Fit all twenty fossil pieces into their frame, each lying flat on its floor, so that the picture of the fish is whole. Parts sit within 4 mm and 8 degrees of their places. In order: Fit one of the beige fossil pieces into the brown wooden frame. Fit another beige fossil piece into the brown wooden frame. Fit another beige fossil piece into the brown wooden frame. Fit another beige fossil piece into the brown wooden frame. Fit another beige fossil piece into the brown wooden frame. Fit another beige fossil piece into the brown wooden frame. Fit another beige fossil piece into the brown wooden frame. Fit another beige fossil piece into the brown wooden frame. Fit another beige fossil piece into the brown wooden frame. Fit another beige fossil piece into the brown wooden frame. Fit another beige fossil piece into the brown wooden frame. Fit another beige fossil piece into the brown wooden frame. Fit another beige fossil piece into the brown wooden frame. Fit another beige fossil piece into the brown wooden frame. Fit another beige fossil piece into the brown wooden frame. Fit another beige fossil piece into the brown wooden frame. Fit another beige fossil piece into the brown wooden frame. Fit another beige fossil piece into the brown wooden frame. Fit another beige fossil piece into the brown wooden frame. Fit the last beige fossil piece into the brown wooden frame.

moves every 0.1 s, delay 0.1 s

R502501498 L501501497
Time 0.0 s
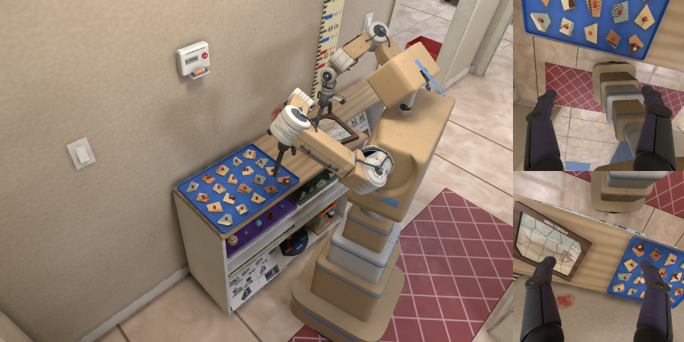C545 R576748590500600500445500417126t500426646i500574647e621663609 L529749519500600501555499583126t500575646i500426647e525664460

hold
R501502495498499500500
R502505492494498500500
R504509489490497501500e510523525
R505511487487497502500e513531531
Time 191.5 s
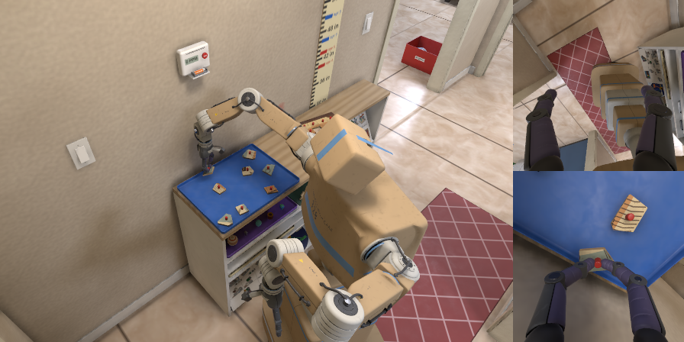C545 R447799563501600500473500404006t500487645i500510646e501701554 L510772380499600500468500595126t500575646i500426647e548696336

R547499518500482500500
R550498519500480500500
R549498518500481499500 L503501499
R550498518501480499500e522499514
R547497518501480500500e520494509
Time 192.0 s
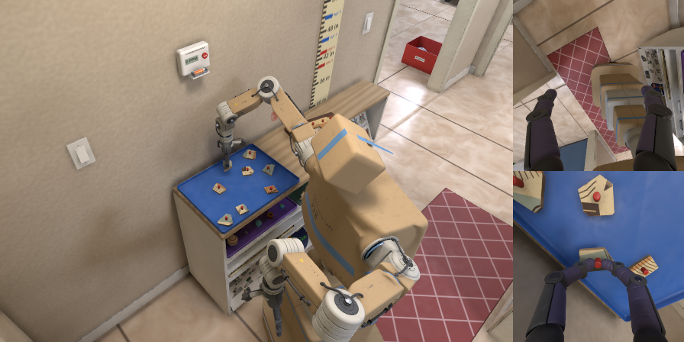C545 R470800573501600499506499400006t500487645i500510646e520699570 L511772380499600500468500595126t500575646i500426647e548696336

R545496518500480500500
R548499519501480499500
R548500520501480499500
R547500520501480500500
R547500519500480500500
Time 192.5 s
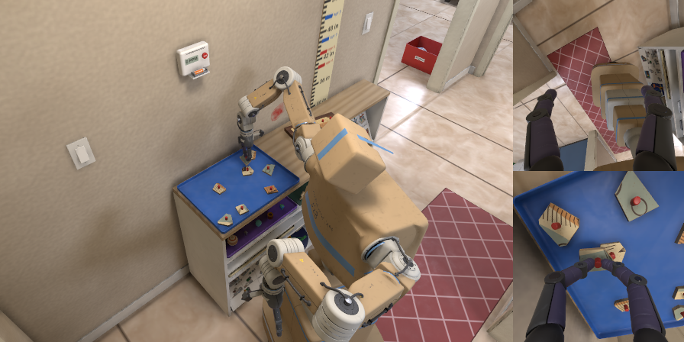C545 R492799583500600500540500409006t500487645i500510646e537690573 L511772380499600500468500595126t500575646i500426647e548696336

R547500519500480500500
R547500519500480499500
R545500519501480499500
R547500519501480499500
R546500519500480500500
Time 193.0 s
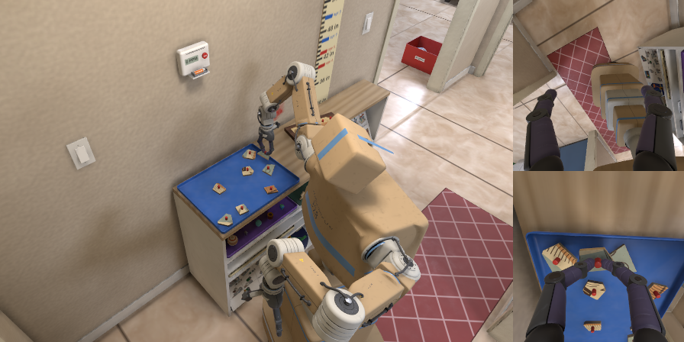C545 R515799593500600500570500428006t500487645i500510646e548683571 L511772380499600500468500595126t500575646i500426647e548696336

R547500519500479500500
R545500519500480500500
R546500519501480500500
R547500518501480499500
R547500519501479499500
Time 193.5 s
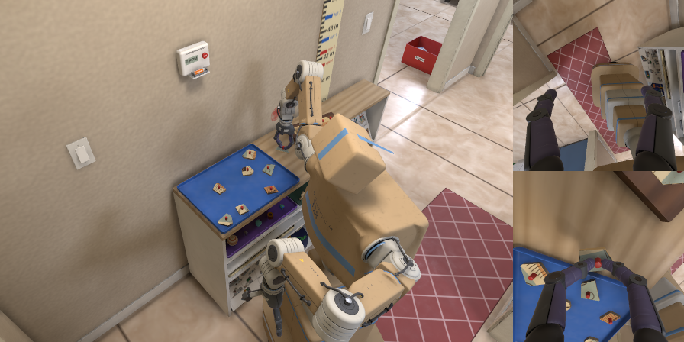C545 R538799603500600500590500457006t500487645i500510646e556680570 L511772380499600500468500595126t500575646i500426647e548696336

R547500519500479500500
R546500519500480500500
R547500519500480500500
R546500518500480499500
R546501518501480500500
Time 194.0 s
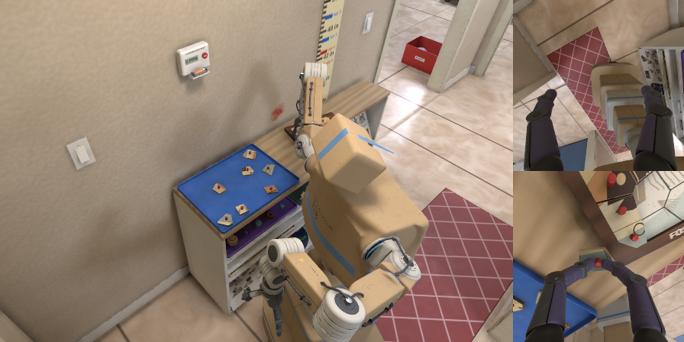C545 R561799613500600500600500491006t500487645i500510646e562683571 L511772380499600500468500595126t500575646i500426647e548696336

R545501518501480500500
R545500518500480500500
R543501517500481499500
R537503515501484499500e515527510
R526504510501489499500e513523508
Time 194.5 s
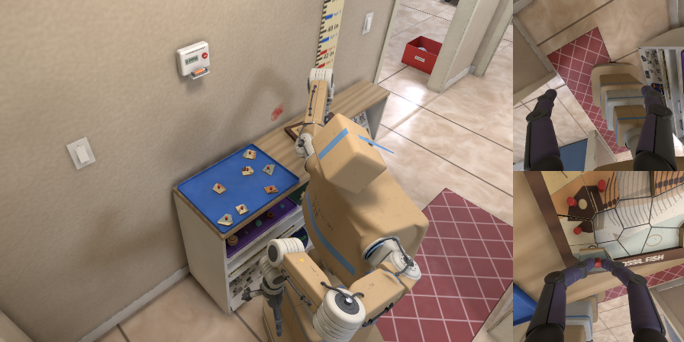C545 R583800623500600500597500526006t500487645i500510646e570691575 L511772380499600500468500595126t500575646i500426647e548696336

R516504505501495500500e506519507
R508503501500498500500e499515508
R503504499e495514508
Re492511508
hold
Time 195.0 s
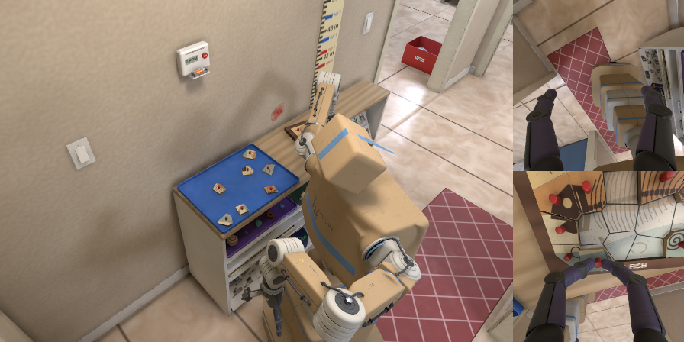C545 R589801625500600500594500534006t500487645i500510646e577695574 L511772380499600500468500595126t500575646i500426647e548696336

hold
hold
hold
R502505498500499500500
R502509497
R502510498
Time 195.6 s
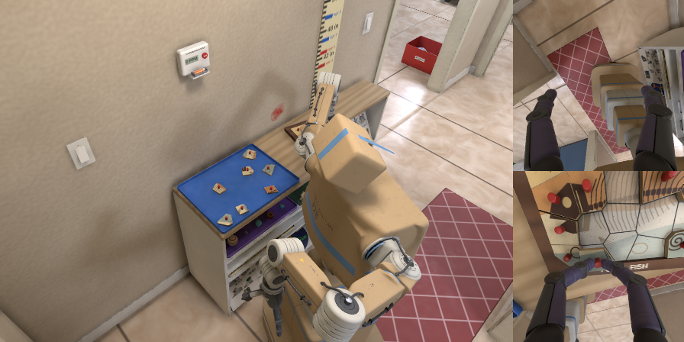C545 R589803625500600500594500534006t500487645i500510646e578696575 L511772380499600500468500595126t500575646i500426647e548696336

R502509498
R502508498
R502507498
R502506497e496515507
R501504497e496513506
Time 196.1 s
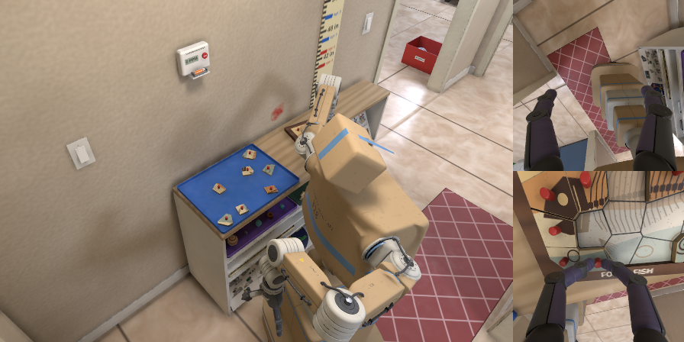C545 R589807625500600500594500534006t500487645i500510646e579699576 L511772380499600500468500595126t500575646i500426647e548696336

R500503496e494511506
R501502496e492510507 L502501499
R501503496
R501503497
hold
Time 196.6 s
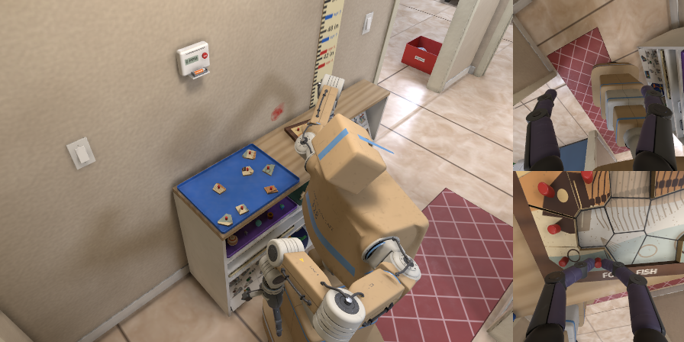C545 R588808624500600500594500534006t500487645i500510646e581699575 L511772380499600500468500595126t500575646i500426647e548696336

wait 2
Rt500505498i500493497
R502501498500499500500t500499500i500499500
R502500498t500498500i500502500
R502498498500500500500t500496500i500504500
R501492498t500489500i500511500
R501487497500501500500t500491501i500512500
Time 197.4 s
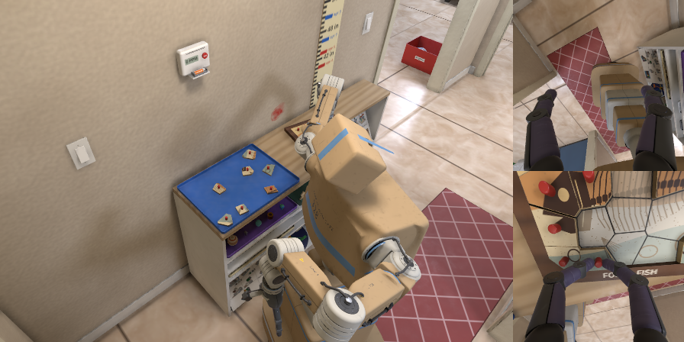C545 R588808624500600500594500535012t500485645i500513646e581699575 L511772380499600500468500595126t500575646i500426647e548696336

R495486491500502500500i500508500
R488489483500503500500i500503500
R479494473500505500500
R471498465499507501500
R467500460499507501500
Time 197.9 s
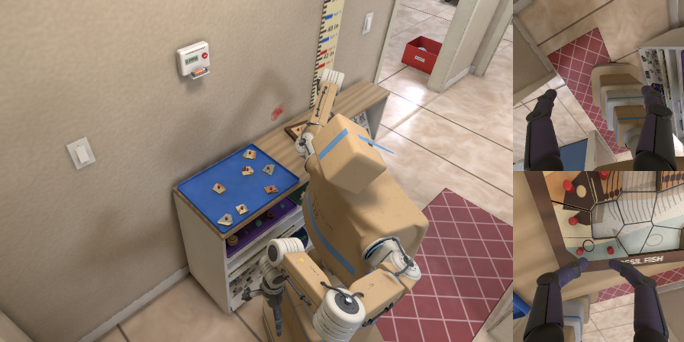C545 R584802619500600501595499532031t500476646i500524647e579690571 L511772380499600500468500595126t500575646i500426647e548696336

R465501458500507500500
R464501457500508500500
R464500458499508501500
R464500461499508501500
R462501463499508501500
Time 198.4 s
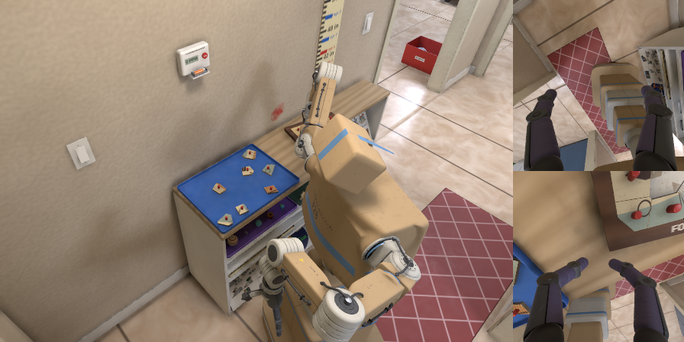C545 R563802597500600501599500517031t500476646i500524647e574680566 L510772380499600500468500595126t500575646i500426647e548696336

R457501466499508500500
R455501471500507500500
R453501476500507501500
R451500478500508501500
R452500478500508501500
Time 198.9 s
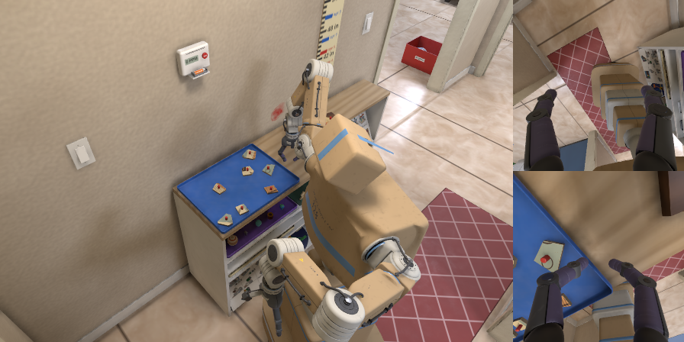C545 R539802581500600500600500503031t500476646i500524647e563679567 L510772380499600500468500595126t500575646i500426647e548696336

R452500475499508500500
R454501472499508500500
R456501469500508501500
R459500464500508501500
R462500461500508501500
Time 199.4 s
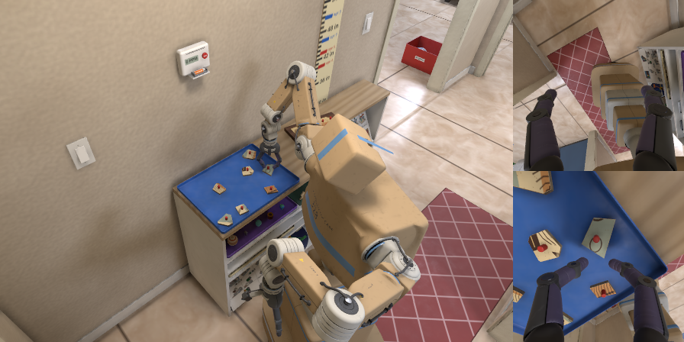C545 R514802568501600500599499489031t500476646i500524647e547683571 L510772380499600500468500595126t500575646i500426647e548696336

R465500457500508501500
R469500454500508501500
R474500452500508500500
R478500452500507500500
R481499449500508501500e454523486
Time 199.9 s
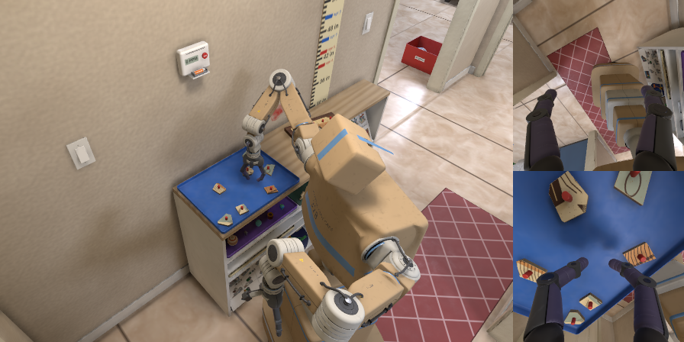C545 R497802547501600500597499476031t500476646i500524647e529695573 L510772380499600500468500595126t500575646i500426647e548696336

R484498447500508502500e452502469
R487500444499508501500e453489458
R489502444499507501500e457492454
R491503455499505501500
R494504469498503500500
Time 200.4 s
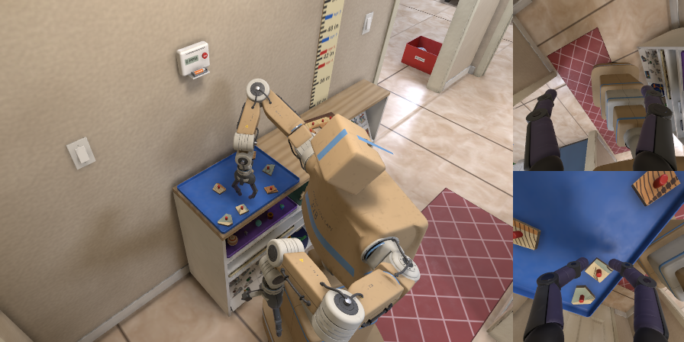C545 R488803522500600502593500462031t500476646i500524647e505694555 L510772380499600500468500595126t500575646i500426647e548696336

R496504482
R499503492
hold
R502500498500500501500
hold
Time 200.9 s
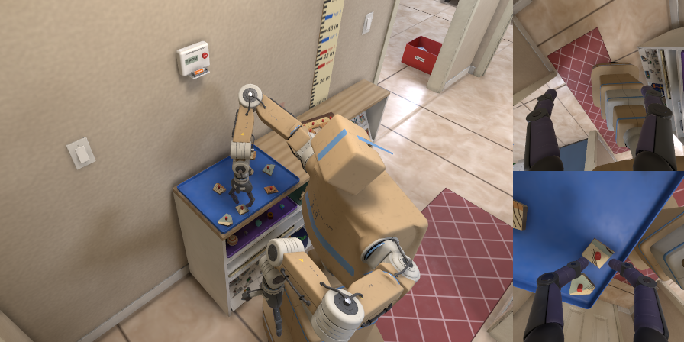C545 R486804514500600500591500460031t500476646i500524647e500694548 L511772380499600500468500595126t500575646i500426647e548696336

hold
hold
R502505498t500506500i500495500
R502511498
R502514499t500506500i500495500
R502513499t500506500i500495500
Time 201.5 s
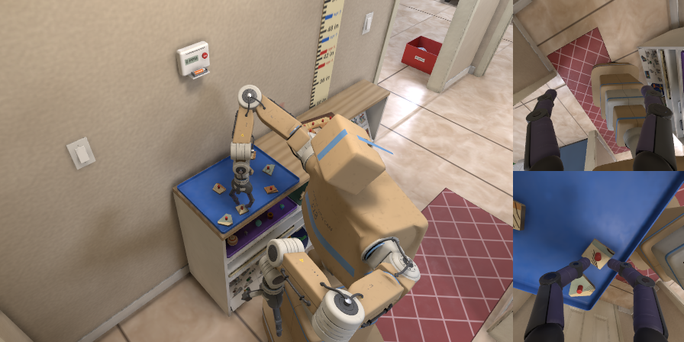C545 R486806514500600500591500459023t500481646i500520647e499695547 L511772380499600500468500595126t500575646i500426647e548696336

R502509498t500506500i500495500
R502505498t500506500i500495500
Rt500506500i500495500
Rt500506500i500495500
Rt500504498i500494498
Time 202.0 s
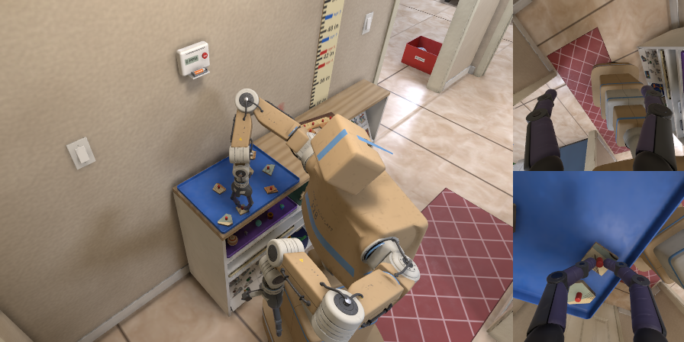C545 R485810514500600500591500460009t500489647i500515647e497698547 L510772380499600500468500595126t500575646i500426647e548696336

R502499498t500507496i500488495
R502495498t500510494i500483492
R502491498
R502490497t500511495i500483493
R503491497t500510496i500486494
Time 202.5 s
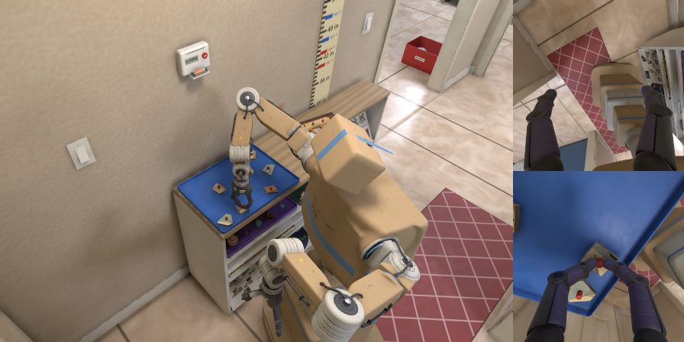C545 R485808514500600500591500460006t500490646i500513646e498697547 L510772380499600500468500595126t500575646i500426647e548696336

Rt500506498i500491497
R502498498t500505498i500492497
hold
hold
hold
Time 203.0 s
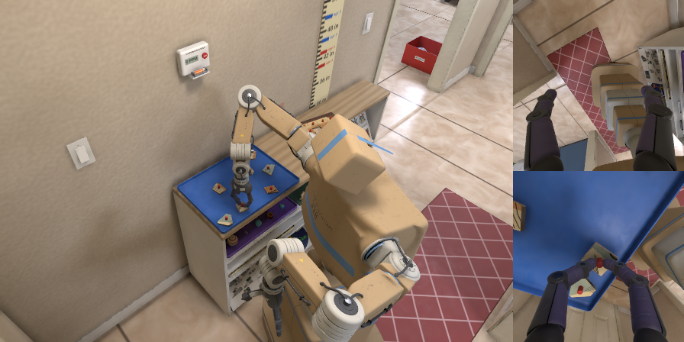C545 R485806514500600500591500460007t500489646i500513647e499695548 L510772380499600500468500595126t500575646i500426647e548696336

hold
R503500497
hold
R502500497
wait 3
R503493498
R503485498
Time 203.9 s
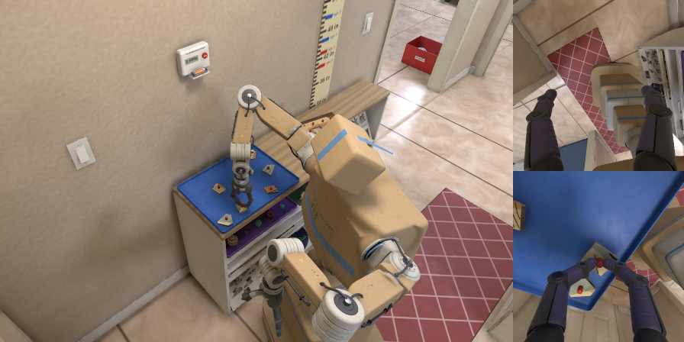C545 R485806514500600500591500460007t500489646i500513647e499695548 L510772380499600500468500595126t500575646i500426647e548696336

R502482497
R502484497
R502490497
hold
hold
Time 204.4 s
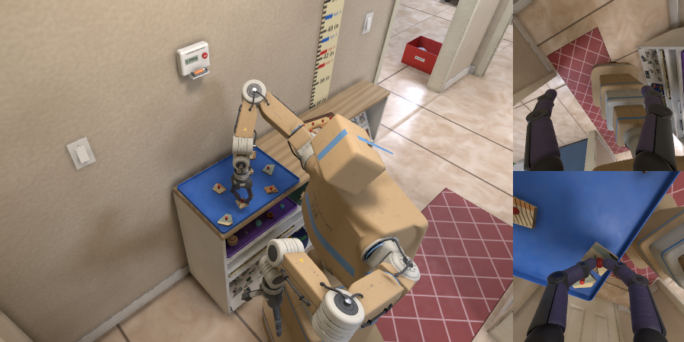C545 R486798514500600500591500460007t500489646i500513647e503690549 L511772380499600500468500595126t500575646i500426647e548696336

hold
B499500500
B492497500
B480492500
B466486499
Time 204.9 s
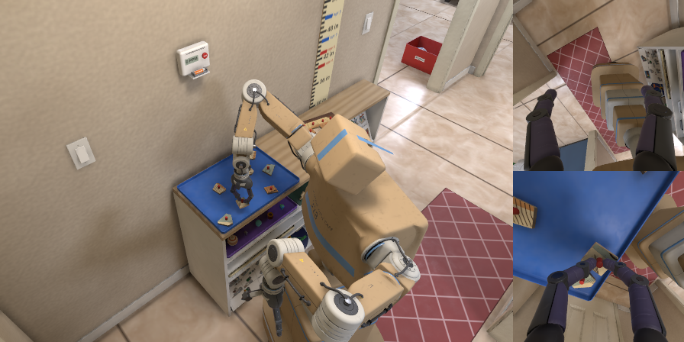C545 R486798514500600500591500460007t500489646i500513647e504690550 L511773380500600500468500595126t500575646i500426647e549696337

B455482499
B447478499
B445478499
B447479498
B453481498
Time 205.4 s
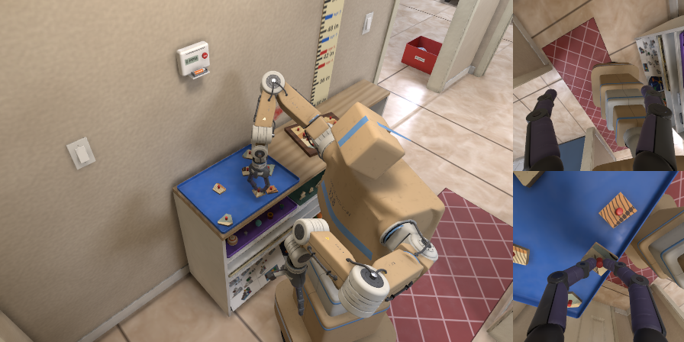C545 R506798531500600500591500459007t500489646i500513647e523690566 L530772398499600500469500595126t500575646i500426647e568696353

B465486499
B479491500
hold
hold
hold
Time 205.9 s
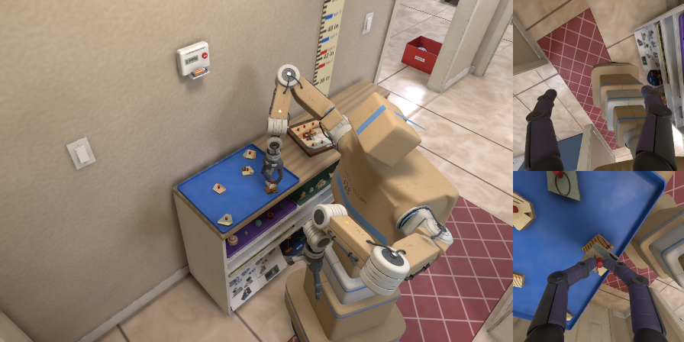C545 R518798542500600500591500459007t500489646i500513647e535690576 L543772408499600500469500595126t500575646i500426647e580696364

hold
hold
hold
hold
R504500503500501500500 L503501499
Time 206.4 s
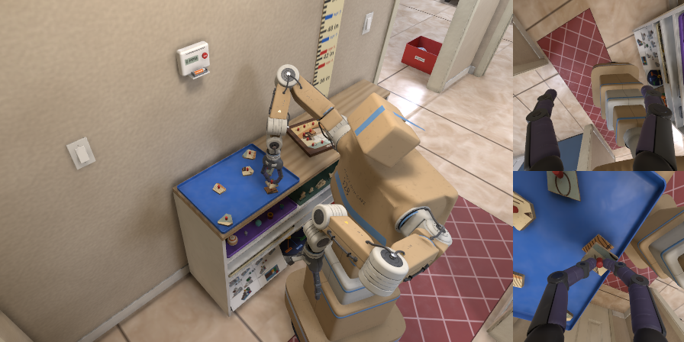C545 R518798542500600500591500459007t500489646i500513647e536690577 L542772408499600500469500595126t500575646i500426647e580696364

R506501510500503500500
R509501524500508500500
R511501536500512500500
R514500546500514500500
R516500549501515500500t500507498i500489496
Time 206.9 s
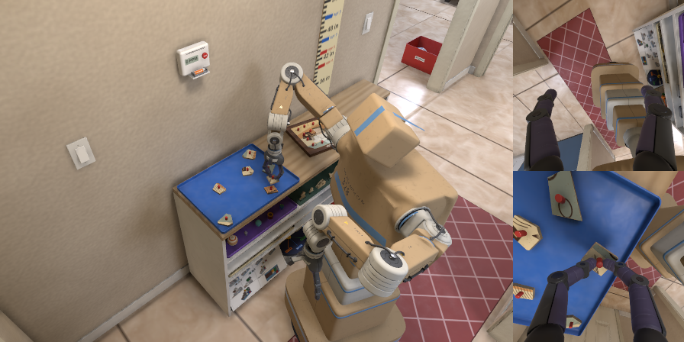C545 R520799552500600500587500450007t500489646i500513647e543694588 L542772408499600500469500595126t500575646i500426647e580696364

R519501545501515500500t500508497i500488495e541520534
R522501543501515500500t500509496i500486494e538500519
R525499544502515500500t500510495i500484493e536483508
R529499546502516500500t500507497i500489496e534481503
R535500546501517500500t500505498i500492497
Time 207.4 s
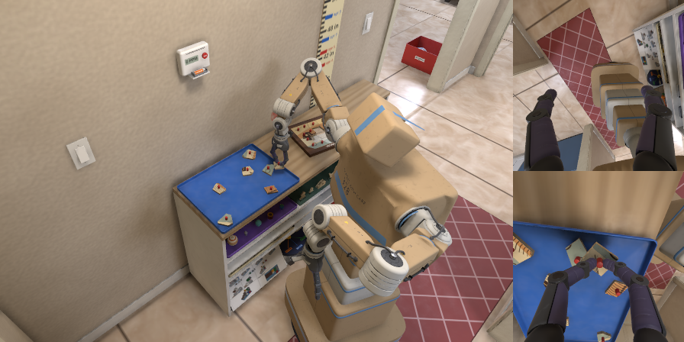C545 R529799576499600499571500429006t500490646i500513646e566696603 L543772408499600500469500595126t500575646i500426647e580696364

R540500544501517500500
R545500541501517499500
R547500536500516499500
R550501532500517500500
R552501528501517500500
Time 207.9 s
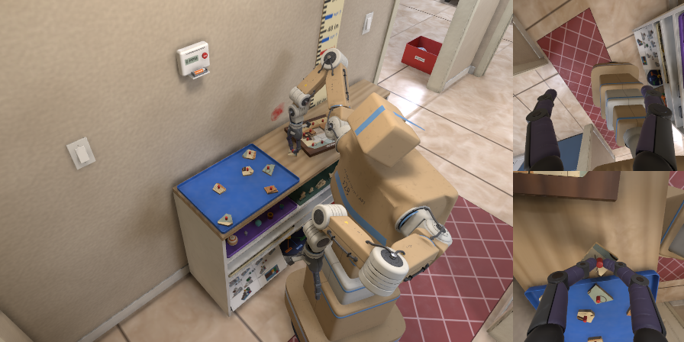C545 R549799598499600500546500411007t500490646i500514647e589684600 L543772408499600500469500595126t500575646i500426647e580696364

R555500526501517499500
R555500525500516499500
R554500527500517499500
R550501530500517499500
R547501535500517499500e502509506
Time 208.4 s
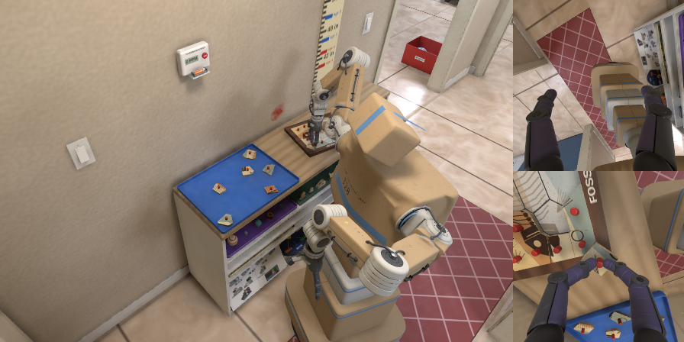C545 R575799612499600500518500402007t500490646i500514647e607680594 L543772408499600500469500595126t500575646i500426647e580696364

R543501540500517499500e489509511
R541500542501516499500e487512515
R540500543501516499500t500506498i500490496e492518517
R540500543501517500500t500505498i500491497e496525519
R539500542500517500500
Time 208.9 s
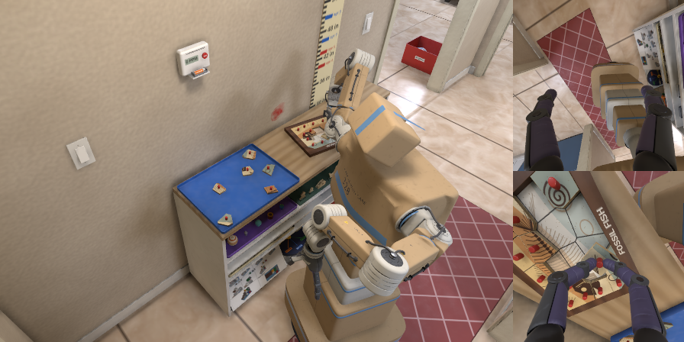C545 R597799632500600500488500401007t500490646i500513647e612683594 L542772408499600500469500595126t500575646i500426647e580696364

R537500540501516500500t500506497i500490496
R534502537501515499500t500505498i500491497
R527503529501512499500t500506498i500490496
R517504517501507499500t500508497i500488495
R510504508t500509496i500487494
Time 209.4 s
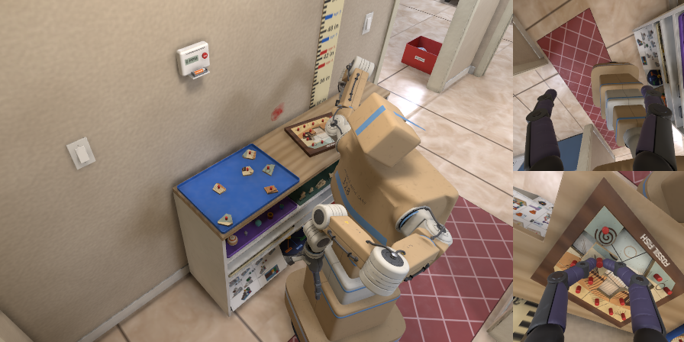C545 R614800652499600499462499408007t500489646i500513647e614694600 L543772408499600500469500595126t500575646i500426647e580696364

R505503501501501500500t500505498i500492497
R502502499
hold
hold
hold
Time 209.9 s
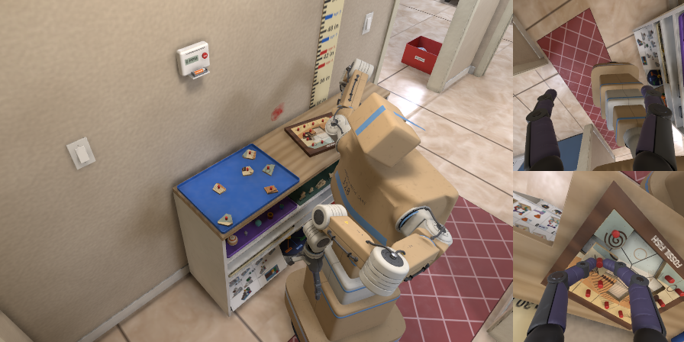C545 R616801655499600501459500409007t500489646i500513646e615697601 L543772408499600500469500595126t500575646i500426647e580696364

R502501498
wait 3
R502502498
R502504498500501500500
R503507498
R503509498
R503508498
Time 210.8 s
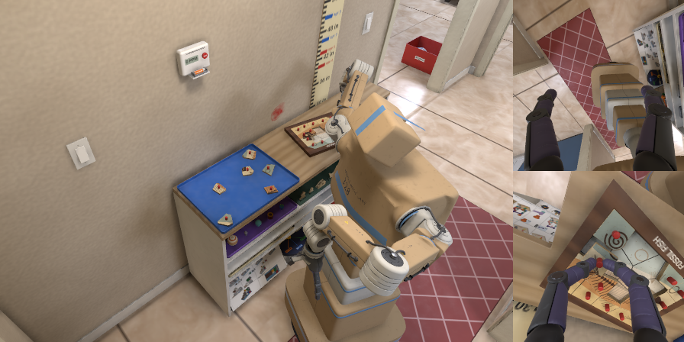C545 R616803655499600500458500409007t500489646i500513646e615698601 L543772408499600500469500595126t500575646i500426647e580696364

R502506498
R502504498
hold
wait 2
R502501498
R502502498
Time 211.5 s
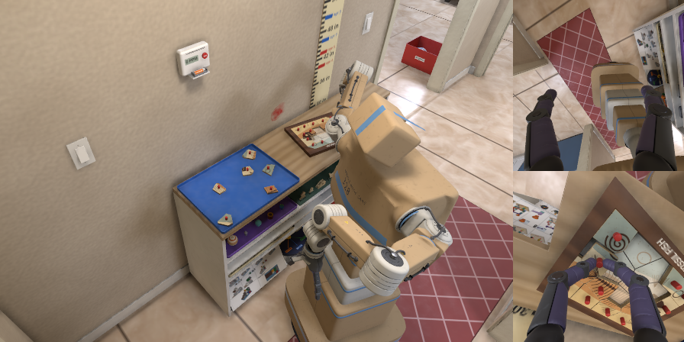C545 R617805655499600501458500409007t500489646i500513646e615700602 L543772408499600500469500595126t500575646i500426647e580696364

R502504498
R502506498
R503506499
R505504500
R506503500
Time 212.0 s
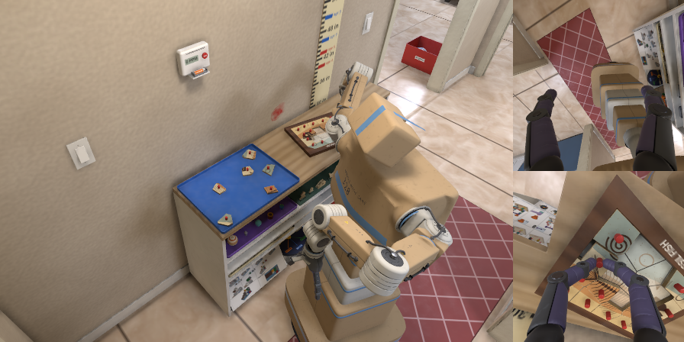C545 R617807655499600501458500409007t500489646i500513646e616701603 L543772408499600500469500595126t500575646i500426647e580696364

R505502500
R504503499
hold
R502502498
hold
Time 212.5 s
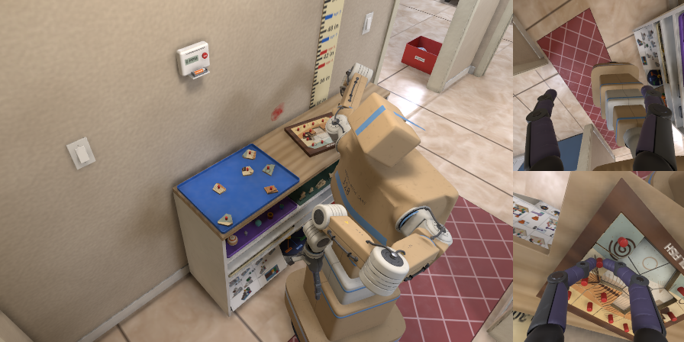C545 R618808655499600501458500409007t500489646i500513646e616703603 L543772408499600500469500595126t500575646i500426647e580696364

hold
R502501498499500500500t500503499i500496499
Rt500499500i500499500
R501500498t500498500i500502500
R501498498t500496500i500504500
R502492497t500488500i500511500
R501487496t500488500
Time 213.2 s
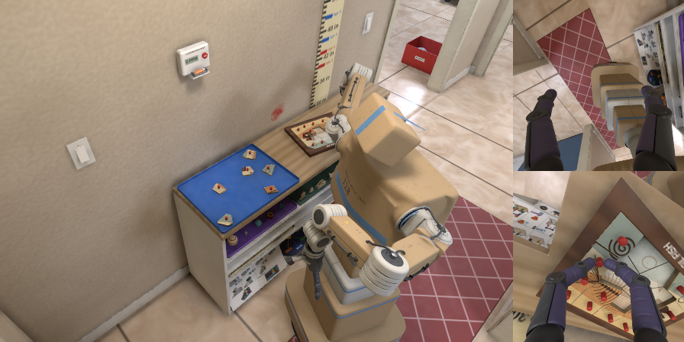C545 R618808655499600500458500409014t500486646i500516647e615703603 L543772408499600500469500595126t500575646i500426647e580696364

R495486489500501500500t500492500i500505500
R487490482
R477494470500501500500
R469498461
R465500456500501500500
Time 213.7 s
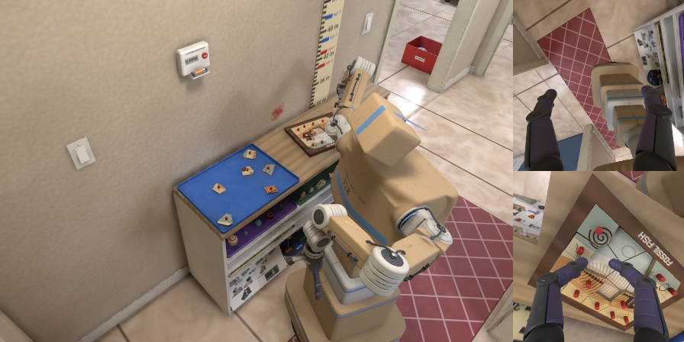C545 R610802647500600500457500410031t500475647i500523647e615694599 L543772408499600500469500595126t500575646i500426647e580696364

R463501454e480489502
R462500454499501501500e468487505
R462500455499501501500e458486506
R461501455e455490507
R461502457499501501500e461498509
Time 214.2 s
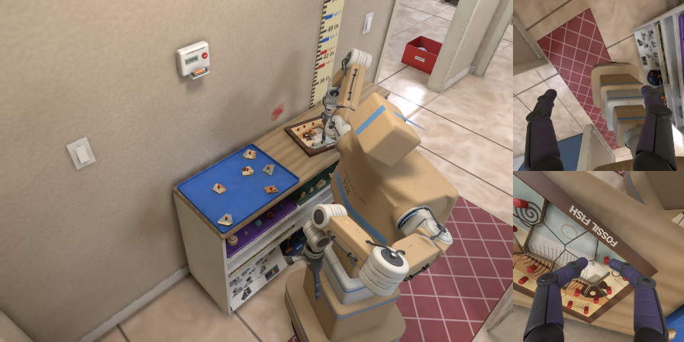C545 R590802624500600501456501410031t500475647i500523647e608682595 L542772408499600500469500595126t500575646i500426647e580696364

R457501461e465504511
R454500466499501501500
R450500470499501500500
R449501473
R449501472500501501500
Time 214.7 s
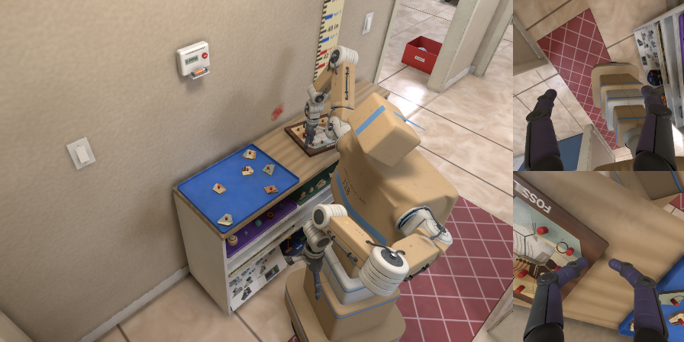C545 R565802607501600500454500411031t500475647i500523647e594679596 L543772408499600500469500595126t500575646i500426647e580696364

R450500469
R454500466500501501500
R456500462
R458500457500502501500
R462500454
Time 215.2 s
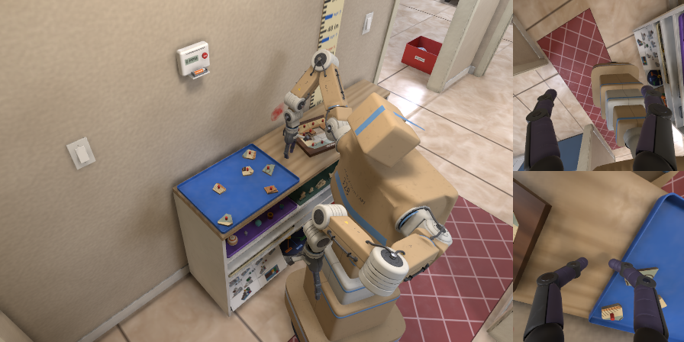C545 R540802590500600500453501412031t500475647i500523647e577685600 L542772408499600500469500595126t500575646i500426647e580696364

R468500451
R472500448499501501500e454537499
R477499448
R481499448500502501500
R484499448
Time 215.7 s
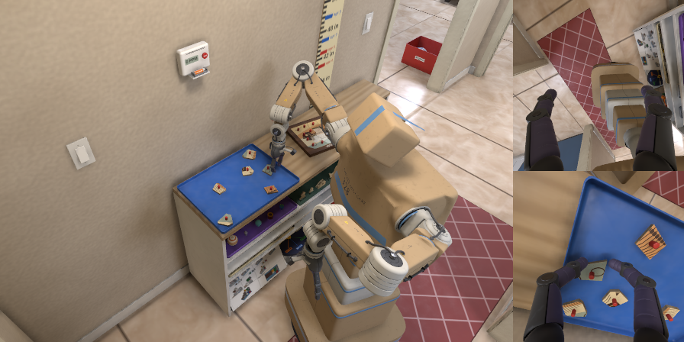C545 R525802566500600500451500413031t500475647i500523647e556698599 L542772408499600500469500595126t500575646i500426647e580696364

R485501444
R488503451
R491504463498500500500
R495504479
R498503490
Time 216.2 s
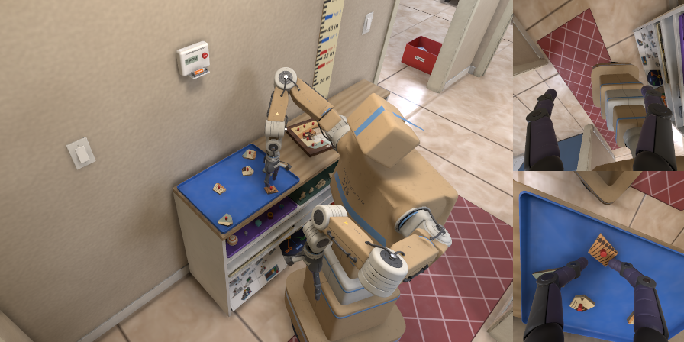C545 R518803545500600501449501414031t500475647i500523647e535694579 L542772408499600500469500595126t500575646i500426647e580696364

R501502496
hold
hold
R502500497
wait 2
R504505497t500506500i500494500
R505510496
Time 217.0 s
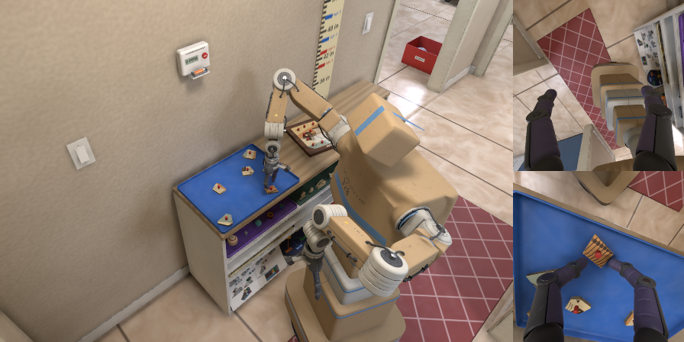C545 R517804544500600500449500414031t500475647i500523647e533694578 L542772408499600500469500595126t500575646i500426647e580696364

R505513496t500506500i500494500
R504512497t500506500i500494500
R503509498t500506500i500494500
R502505498t500506500i500494500
Rt500506500i500494500
